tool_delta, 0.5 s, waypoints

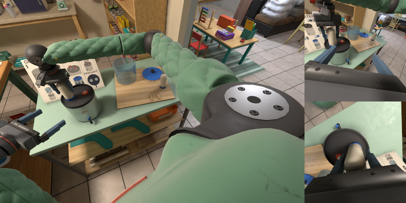R -469 508 487, 0 100 0, -97 0 -23, 60. L -401 437 270, 34 29 89, 92 7 -38, 110. Base. Camera 732, 0 78 63, 100 0 0

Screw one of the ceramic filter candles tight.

R500500501500500522478 L500500500 B500500500
